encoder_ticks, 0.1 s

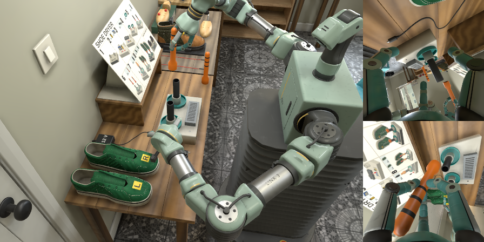R joints 105 43 -70 105 -136 122 68, 546 -208 332, 47 8 -88, -60 76 -25, 19, tips 0 -17 146, 13 8 145, -17 10 146. L joints 82 49 -83 104 -89 61 37, 518 99 139, 12 -70 -71, 99 13 5, 111, tips 0 64 147, 55 -32 147, -55 -32 147. Torso joints 265. Base. Camera 369 772 951, 10 -67 -73, -99 -15 1
3242,2540,1251,3243,495,3440,2816,19,0,-17,146,13,8,145,-17,10,146,2980,2606,1109,3233,1037,2747,2468,111,0,64,147,55,-32,147,-55,-32,147,265,0,0,2048

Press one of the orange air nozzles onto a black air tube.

3257,2423,1240,3218,493,3471,2878,4,0,-1,138,-2,0,135,2,-4,134,2980,2607,1109,3233,1037,2747,2468,111,0,64,147,55,-32,147,-55,-32,147,265,0,0,2048
